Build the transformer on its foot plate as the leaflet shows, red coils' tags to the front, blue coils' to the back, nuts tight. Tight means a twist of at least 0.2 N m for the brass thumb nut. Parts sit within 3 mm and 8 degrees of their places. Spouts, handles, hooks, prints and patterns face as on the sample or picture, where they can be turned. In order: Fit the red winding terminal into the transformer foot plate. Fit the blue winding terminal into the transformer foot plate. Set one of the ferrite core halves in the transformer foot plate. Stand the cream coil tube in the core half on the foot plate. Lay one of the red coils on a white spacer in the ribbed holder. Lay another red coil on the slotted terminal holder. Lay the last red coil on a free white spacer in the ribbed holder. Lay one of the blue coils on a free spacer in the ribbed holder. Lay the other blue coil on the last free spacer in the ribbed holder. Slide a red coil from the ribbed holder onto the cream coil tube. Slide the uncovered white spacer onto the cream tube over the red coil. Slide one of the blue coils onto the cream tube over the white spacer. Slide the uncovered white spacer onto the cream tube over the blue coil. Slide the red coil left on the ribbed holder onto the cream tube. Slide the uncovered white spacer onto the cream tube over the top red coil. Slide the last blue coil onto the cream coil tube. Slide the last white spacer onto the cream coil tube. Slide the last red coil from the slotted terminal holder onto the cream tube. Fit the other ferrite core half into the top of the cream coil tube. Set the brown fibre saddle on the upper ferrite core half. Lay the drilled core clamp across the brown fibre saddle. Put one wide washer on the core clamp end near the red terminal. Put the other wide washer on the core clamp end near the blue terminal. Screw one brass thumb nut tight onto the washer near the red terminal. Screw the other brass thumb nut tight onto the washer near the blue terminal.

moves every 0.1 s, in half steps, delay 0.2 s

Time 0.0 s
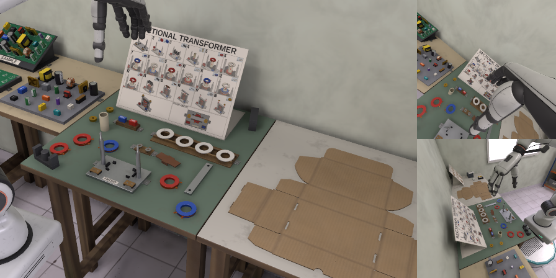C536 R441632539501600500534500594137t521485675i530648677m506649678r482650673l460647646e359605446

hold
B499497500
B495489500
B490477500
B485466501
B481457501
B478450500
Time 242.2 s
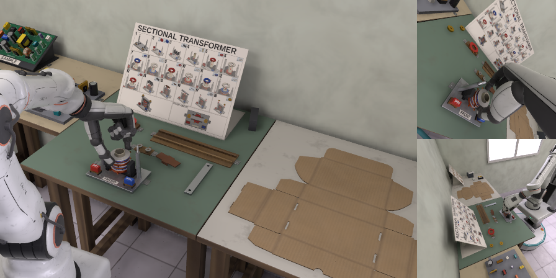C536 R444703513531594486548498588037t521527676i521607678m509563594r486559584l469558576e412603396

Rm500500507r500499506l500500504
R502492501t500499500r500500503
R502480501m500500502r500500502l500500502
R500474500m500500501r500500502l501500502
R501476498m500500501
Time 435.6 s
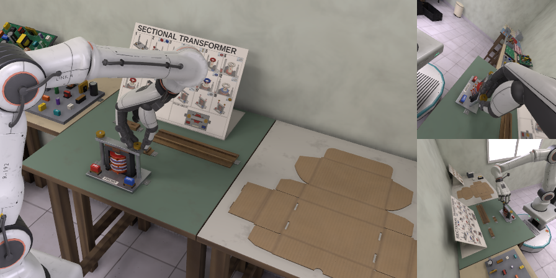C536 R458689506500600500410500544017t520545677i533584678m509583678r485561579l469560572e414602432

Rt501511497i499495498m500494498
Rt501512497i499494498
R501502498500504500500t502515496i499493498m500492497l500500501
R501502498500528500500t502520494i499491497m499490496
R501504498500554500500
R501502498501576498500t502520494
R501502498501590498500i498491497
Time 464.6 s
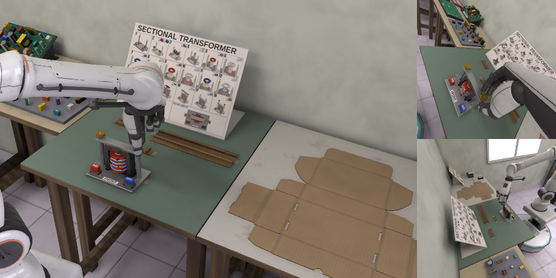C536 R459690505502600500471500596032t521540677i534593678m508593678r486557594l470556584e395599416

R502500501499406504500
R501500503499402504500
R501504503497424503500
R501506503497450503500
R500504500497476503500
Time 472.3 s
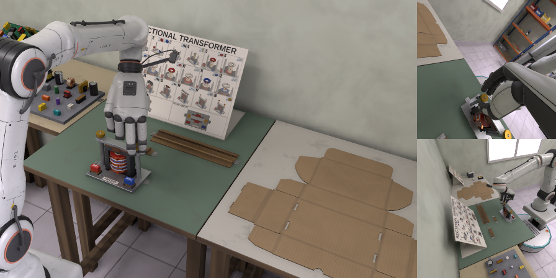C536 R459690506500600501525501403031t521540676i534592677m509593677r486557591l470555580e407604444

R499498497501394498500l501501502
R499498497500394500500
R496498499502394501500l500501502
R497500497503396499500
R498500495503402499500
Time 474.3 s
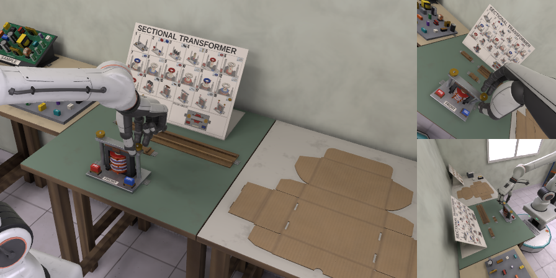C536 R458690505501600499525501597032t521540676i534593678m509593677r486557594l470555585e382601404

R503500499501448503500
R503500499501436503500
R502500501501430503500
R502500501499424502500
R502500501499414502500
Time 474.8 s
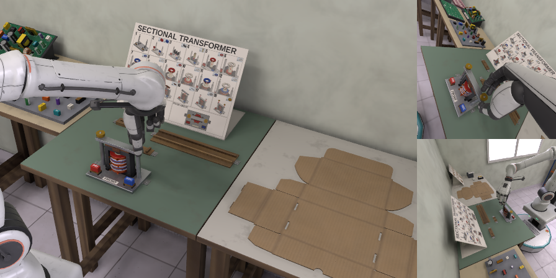C536 R459690505501600501470500595032t521540676i534593678m509593677r486557594l470555585e394599415

R503502499499406502500
R502502501497404503500
R502502501497414503500
R501504503497438503500
R500504500497464503500
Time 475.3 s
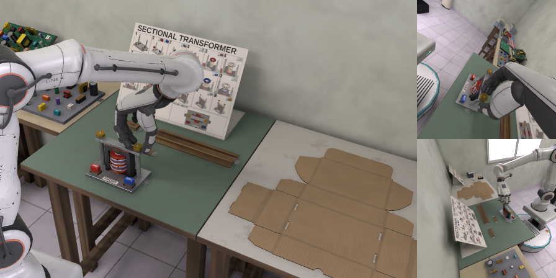C536 R459690505501600502408500540032t521540676i534593678m509593677r486557594l470555585e414602431

hold
R501500498497498501500
R498498499
Rt500504500i500494499m500496500
hold
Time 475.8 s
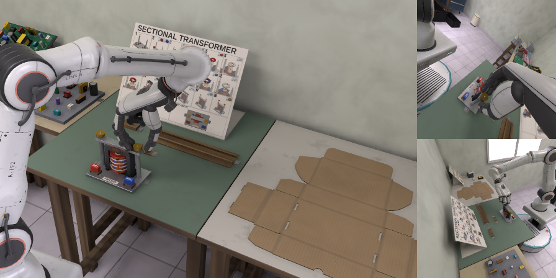C536 R459691506500600501403500525032t521540676i534593678m509593677r486557594l470555585e417604436

Rt500504500i500495500m500496500
Rt500503500i500496500m500496500
Rt500503500i500496500m500496500
Rt500503500i500495500m500499500
R501500498t500504500i500501500m500501500
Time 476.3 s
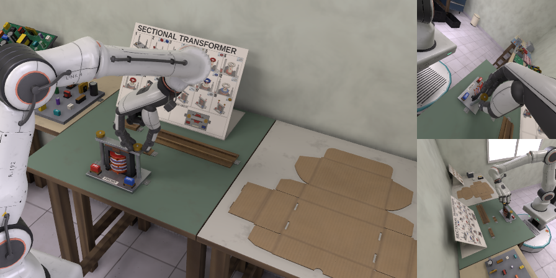C536 R459691506500600501403500525020t522546676i534586678m509588678r486557594l470555585e417604436

Rt500499500i500499500m500499500
Rt501509497i499494498m500494498r500500498l501500498
Rt502520493i498487496m499488495r500500496l501501496
Rt503527490i497485495m499486494r500500496
Rt502525491i497487495r500500496l501501496
R499498497500512500500t501519494i498490497m500491497r500500496l501501496
R499498497500536500500i498490496r500500496
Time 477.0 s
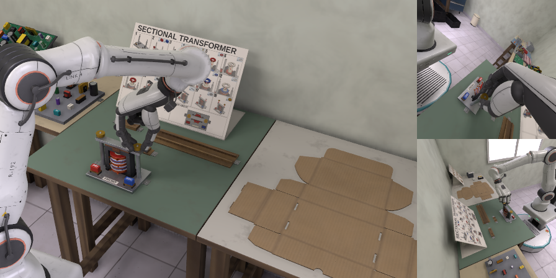C536 R459691506500600501403500525014t522550675i534584678m508585677r486557590l470556581e418604436

R499498497501562498500t502520493i498489496m500491496r499501496l500501497
R499498497501586498500t503523492i497488496m500489495r499501496l500501497
R499498497501598498500t504526490i497486495m500487494r500501496l500501497
R499498497503594499500t504528490r500501496l500501497
R499498497503588497500l500501497
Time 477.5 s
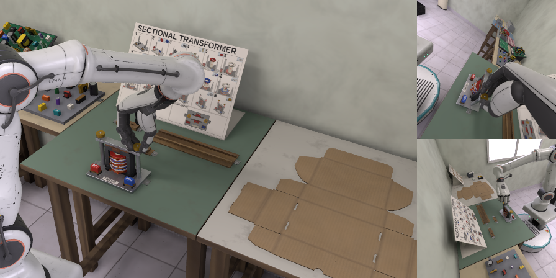C536 R459691505500600499430500571014t521550675i534584678m508585677r486558584l470558576e405599424

R499498497501580496500r499502498
R498498499501570496500
R500498500501564496500
R500498500501556496500r500502499
R501500498501546498500
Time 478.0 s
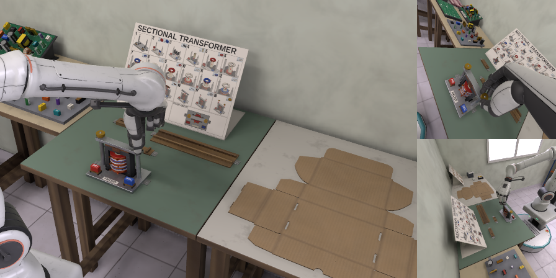C536 R458691505499600500500500600013t521550676i534583678m509585677r486560580l469559572e386599408

R501500498501542498500
R501500498499542497500
R501500498499542497500
R501500498499542497500
R503500499498542499500
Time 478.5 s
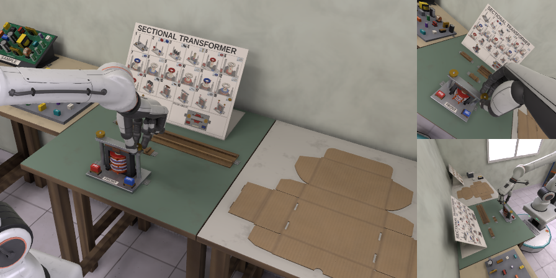C536 R458691505500600500543500590013t521550676i534584678m509585677r486561579l469559572e380602400

R503500499500540500500i496484494
R503500499498540499500
R503500499498542499500
R503500499498546499500
R503500499498550499500
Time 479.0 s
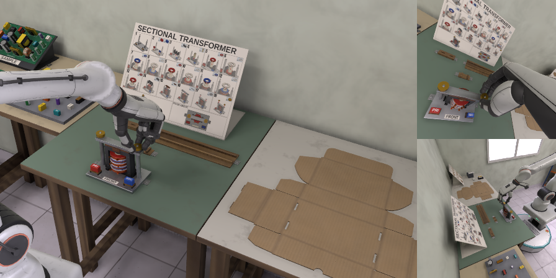C536 R458691506500600501574500567013t521550676i534584678m509585677r486561579l469559572e382602395

R503500499498550499500
R503500499498554499500
R503500497497572501500
R504500500496590500500
R504500500496600500500
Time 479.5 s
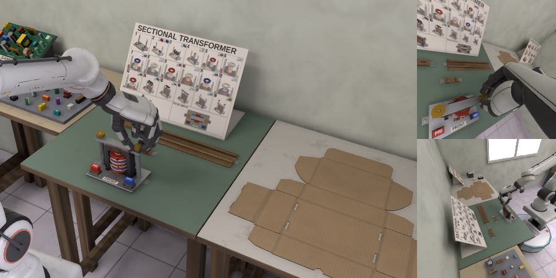C536 R458691506500600502597499524013t522550676i534584678m509585677r486561579l469559572e390600402

R503498497497604501500
R503498497497604503500
R503500497497606503500t504529489i497486495
R503498497497604503500
R503498497497606503500
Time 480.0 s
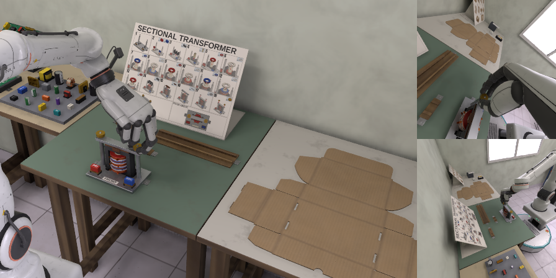C536 R458691507501600502576501434013t520549676i534583677m509585677r486561579l469559572e400600431

R502500494497604503500
R502498494499602504500t508529489
R500498496500590504500
R500498496500570504500
R499498497500542504500t511529488i498488495
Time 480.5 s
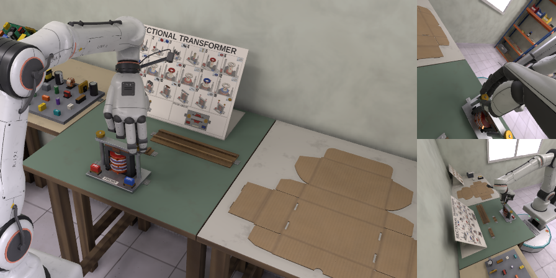C536 R459691506502600501489501401013t517549676i533581677m509586677r486561579l469559572e413607450

R497498497
R497498497501504503500t514529489i497489496m499485494
hold
Rt512524492i497492497m499488495
Rt505509498i500496499m500496499
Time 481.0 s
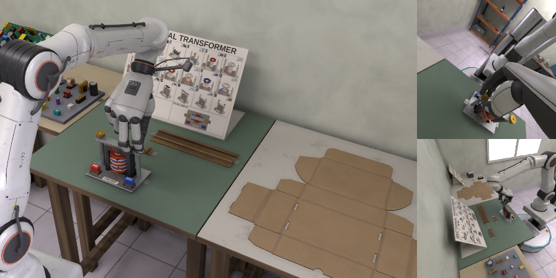C536 R459691506501600500465501406013t515549675i534580677m509586677r486561579l469559572e415608451

Rt500499500i501500500m501500500
Ri501501500m500501500
Rt500499500i500502500m500502500
Rt501499500i500503500m500503500
Rt502496500i500507500m500505500r500499501l500499501
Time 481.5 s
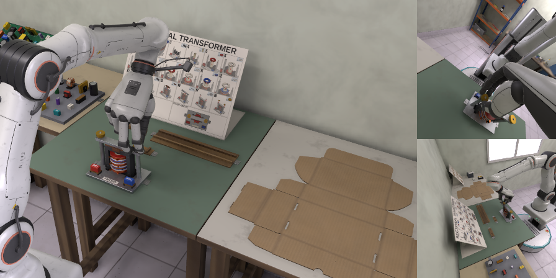C536 R459691506500600500465500406017t514546675i535581677m509587678r486561579l469559572e415608451

Rt505493500i500511500m500506500r500498506l501498505
Rt505494501i499510501m500503500r500498505l500498504
Rt504496501i499505501r500498509l501498508
Rt502499501r500500506l500499505
Rr500500505l501500504
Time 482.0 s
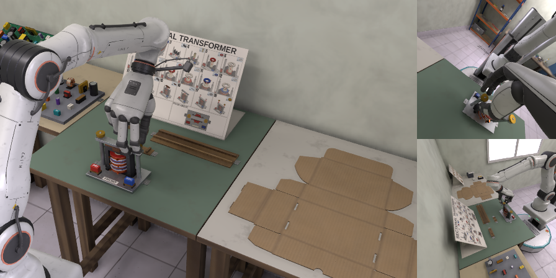C536 R459691506500600500464500407033t519540676i534593678m509594678r486559584l469557576e415608451

Rr500500503l501500502
Rt501500500r500500503l501499503
Rr500499502l500500502
Rt501501500i500499500r500499502l500500502
R498500499
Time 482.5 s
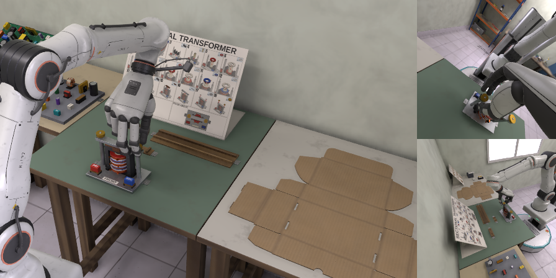C536 R459691506500600501464500407033t521539677i534593678m509593678r486558593l469556583e415608451

R499500502t500503500i500497500m500498500
Rt500505500i500495500m500495500
Rt500505500i500495500
Rt500505500i500494500m500495500
Rt500504500i500494500m500495500
Rt500504500i500499500m500499500
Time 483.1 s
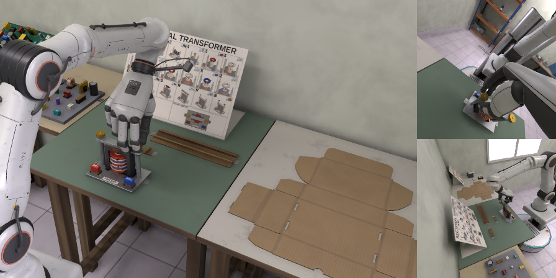C536 R459691507500600500464500407023t522545677i534588678m509589678r486557593l469556584e416608451

Rt500501500i499498500m500499500
Rt501514496i498491497m499493497r500500499l501500499
Rt503530489i497483494m499485493r500500496l501500496
Rt505542481i496476491m499479490
R498498499500502500500r500500496l501501496
R499498497500516500500t504541481m499479490r500500496l501501496
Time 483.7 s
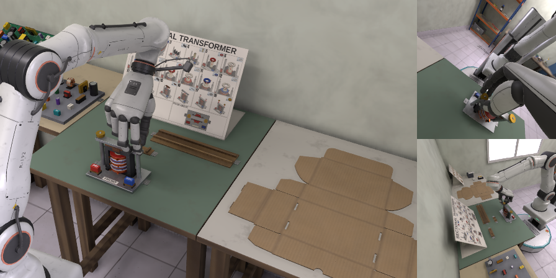C536 R459691507500600500464500407015t522549676i534585678m509586677r486557591l470556582e416608451

R499498497500530500500t504540482r500500496
R498498499500536500500t504538483i496480492m498479491r499501496l500501497
R498498499500538500500r499501496l500501497
R496498499502538501500t504540482i496480492m498477489r499501496l500501497
R496498500502540501500i496482492r500501496l500501497
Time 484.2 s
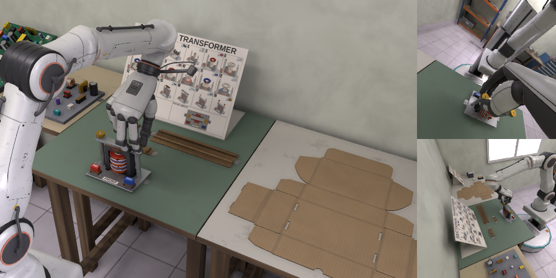C536 R459691506500600499445500417013t522550676i534582678m509587678r486558585l470557577e419609452

R495498502502540501500i496483493m498475488l500501497
R495498502502540501500
R492498503503540499500t511540482i496486494m497472486r500502499
R492498505504540500500
R492498505504542500500t515539483i496489495m497469485r499502499
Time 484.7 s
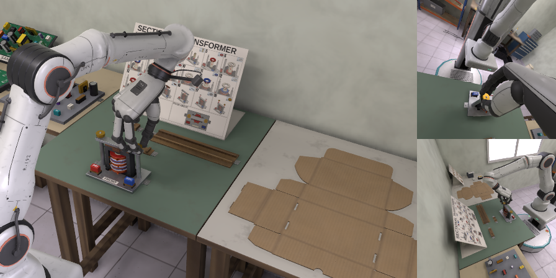C536 R460691505500600498419499441012t514551675i534577676m510592680r486559580l469559572e422609450

R491498507504542500500t518539483m497471487r499502499
R492498510506528500500t515539483i497487494m497471487
R491498512506514500500
hold
hold
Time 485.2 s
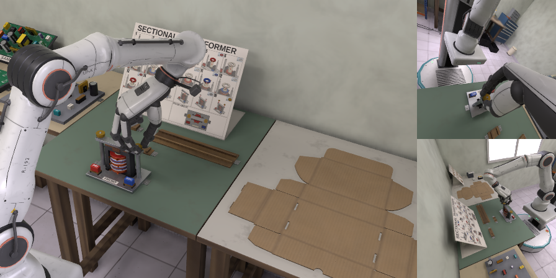C536 R460691504499600498407498464012t509552674i532575675m512595680r485561579l469559572e423609447

Rt513532488i498490496m496476490
Rt505512497i499496499m498491497
Rt500499500i500501500m500501500
Rt500499500
R492498510505504498500t500498500i499501500m499502500
Rt500498499i499501499m499502499
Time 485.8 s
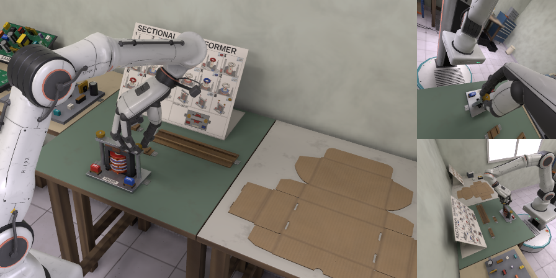C536 R460691505499600498406499466015t510550675i534577676m513596681r485561579l469559572e422608447

Rt501494500i499505499m499504499r500499501l500499501
R495498507t506490501i500512500m498504498r500496504l501498505
Rt509492502i500514501m497502498r501496506l500498505
Rt508496502i499513502m497499498r500498509l501498508
Rt506499501i500505501m496496498r500499506
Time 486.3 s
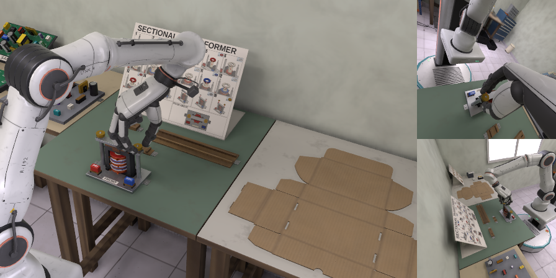C536 R459691506500600500406500467032t513542675i534588676m512602679r486558582l469557575e422608446

Ri500499501m497494498l501500504
Rm497492497r500500503l501500502
Rm498491497r500500503l501500503
Rm498490497r500500503
R501496503m498489497r500500503
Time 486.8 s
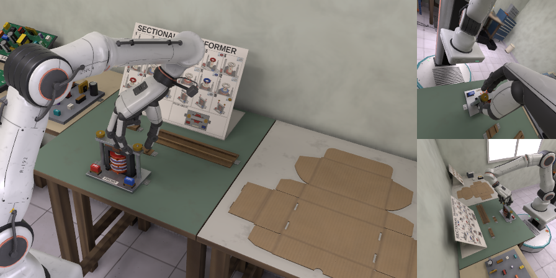C536 R459691506500600500406500467039t521539677i534594678m509604679r486557591l470556582e422608446

R501482503m499488497
R500466504502500501500t501495500i500504500m499492497
R499468502502490501500t501490500i500510500m500505499
R499486497500476500500t500490500i500510500m501513502
R499494497498468499500m501510502
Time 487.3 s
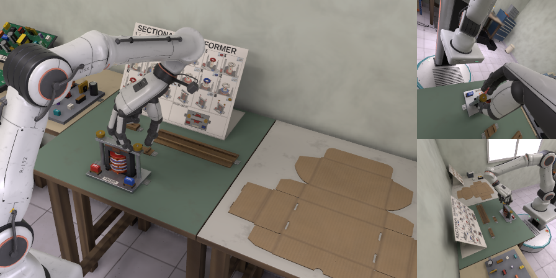C536 R459687506500600501406500465037t521537677i534596678m507594676r486557594l470556584e421608446

R499498497498464499500t500497500m501503501
R499498497500464500500
R499498497500464500500
R498498499498462499500
R498498499498464499500
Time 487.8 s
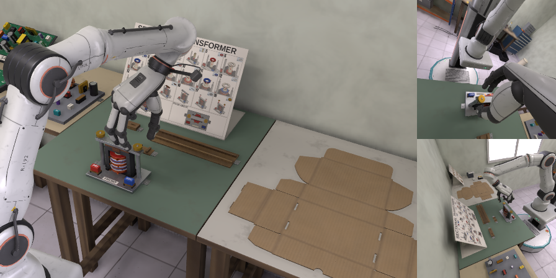C536 R459685506500600501422500438055t521528677i534604678m509605678r486557594l470556584e420608449

R499498497498464499500
R500498496498464499500
R499496497500464500500
R499496497500464500500
R497494497498464499500
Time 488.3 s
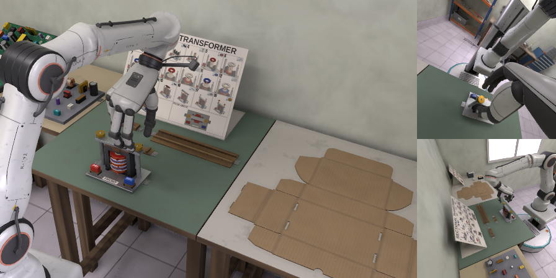C536 R459685506500600500449500414055t521528677i534604678m509605678r486557594l470556584e417608450

R497494497499464497500
R497490497501464498500
R496486494500464500500
R495482492500464500500
R494476489500464500500
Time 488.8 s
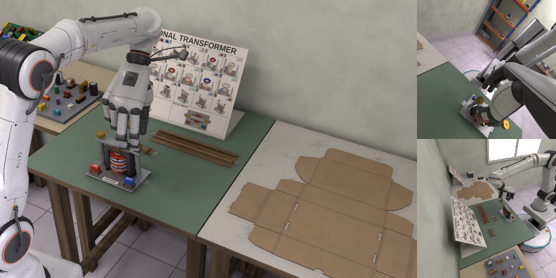C536 R458683505500600500481500402055t521528677i534604678m509605678r486557594l470556584e412606448

R489456483498468499500
R487440478498472499500
R487448478500480500500
R489466483500488500500
R495484492
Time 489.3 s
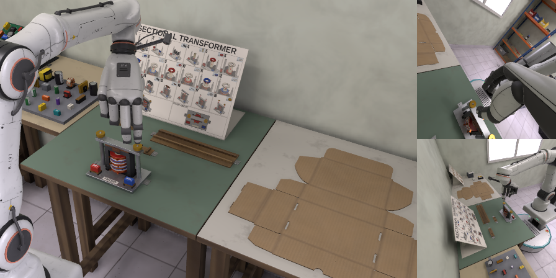C536 R456672501500600500513500401055t521528677i534604678m509605678r486557594l470556584e405602438

R499494497
hold
R501500498
R501500498500500500500t500503500i500497500m500498500
R502506501500496500500t500506500i500494500m500493500
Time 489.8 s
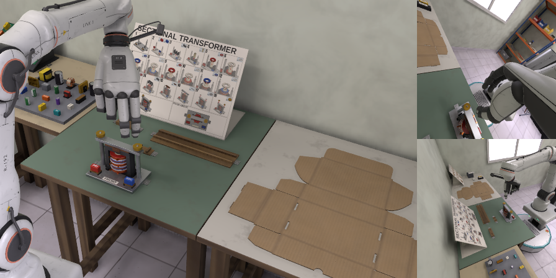C536 R455669500500600500516500401055t521528677i534604678m509605678r486557594l470556584e404602437

R504514506500490500500m500490500
R506526511500482500500t500505500i500494500m500496500
R508534514501474498500t500504500i500495500m500496500
R509540516501470498500t500504500
R509540516502472501500t500503499i500498499r500500499
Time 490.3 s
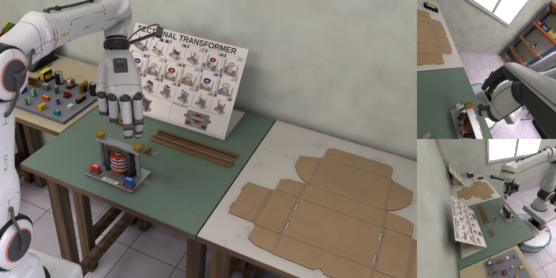C536 R456674502500600499526499404041t522535677i534597678m509597678r486557594l470556584e404602438

R509538514502476501500t501511497i499494498m500494498r500501497l500500498
R506532511503482499500t500499500i500499500m501500500r500501500l500499500
R502528505503488499500t500504500i500497500m500498500r500500499l500500499
R501526503503494499500t499495502i501502501m500501501r500500502l500500502
R500524500t500503500i500499500m500498500r499500500l501500500
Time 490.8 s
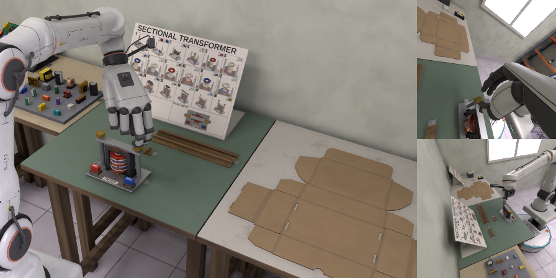C536 R458684506500600500547500412030t522541675i533592677m509593677r486558593l470556584e403602438

R501520498500498500500t499498501i500502501m500501501r500500501l501500501
R501512498t500499500
hold
Rt500499500
hold
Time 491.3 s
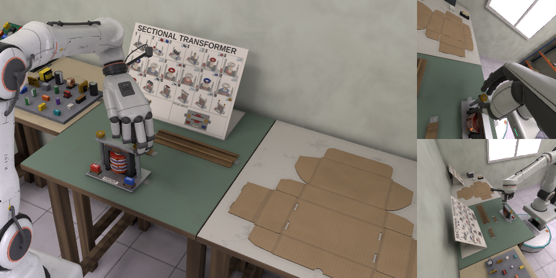C536 R458690507500600500549500413033t521540677i534593679m509594678r486557594l470556584e404602439

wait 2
R498502499t500501500i500499500m500499500
R498504499t500503500i500495500m500496500
Rt500505500i500493500m500494500
Rt500505500i500493499m500494499
Rt500504500i500493499m500494499
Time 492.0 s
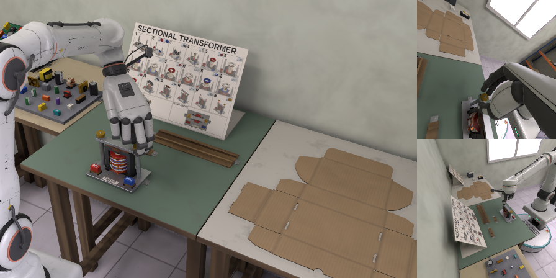C536 R458690507500600500549500413027t521542677i534589679m509590678r486557594l470556584e404602439

Rt500504500i500498500m500495500
Rt500504500i500499500m500500501
Rt500501500m500501500
Rt501515495i498490497m500492496r500500498l500500499
Rt503530489i497482494m499483492r500500496l500500496
Rt505541482i496476491m499478490r500500496l501500496
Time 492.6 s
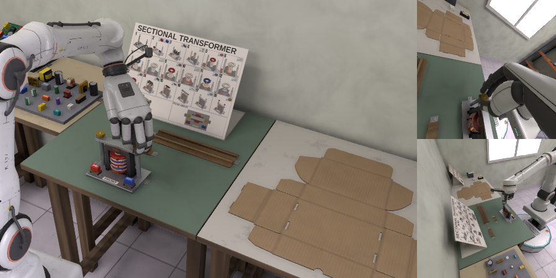C536 R458690507500600500549500413018t522547677i534586678m509586678r486557593l470556584e404602439

Ri496478491r500500496l501501496
Rt506541482m499479490r500500496l501501496
Ri495480492r500500496
Rt506540482m498478490r500501496l500501497
R500498500500504500500r499501496l500501497
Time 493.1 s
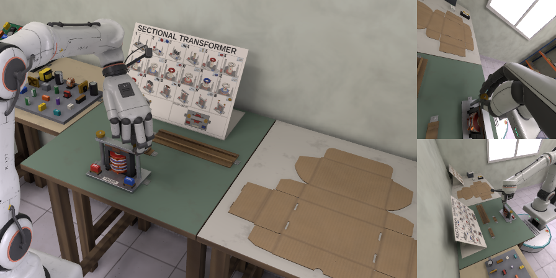C536 R458691507500600500549500413013t521549676i535582678m510585678r486557587l470557578e404602439

R500498500500514500500
R501498498502524501500r499501496l500501497
R499498497502530501500
R499498497500530500500
R499498497500530500500t509540482m499476488r500502498l500501499
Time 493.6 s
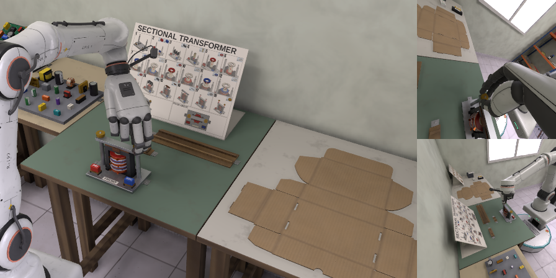C536 R459690507501600500536500407013t519549676i535582678m509586678r486558581l469558574e405603442

R497498497502532501500
R497498497502532501500
R496498499500530500500t512540482r500502499
R494498500499518502500i495484493m496474487
hold
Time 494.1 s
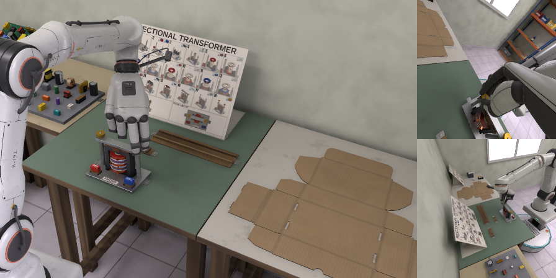C536 R459690507501600500509500400012t521550675i535579677m511588679r486560579l469560572e409605447

R493498497502502501500
Rt506537483
hold
Rt503529489i498488495m500480491
Rt501510497i499496498m500493497
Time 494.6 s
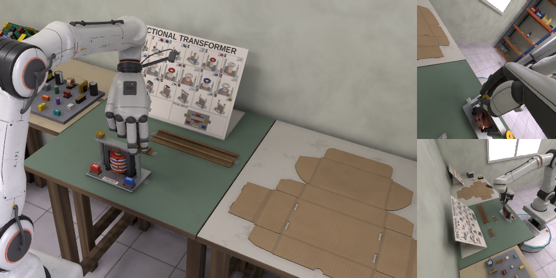C536 R460690507501600500507500400011t524551675i534579677m507587678r486561579l469560572e410605447

Rt500499500i500501500m500501500
Rt500499500i499501500m500501500
Rt500499500i499501500m500502500
R494500500t500499500i499501500m500502500
Rt499495500i500505500m500505500r500499502l500499502
Rt498491500i500509499m501505499l500500504
Rt497491500i500510499m501503499r500497508l500498505
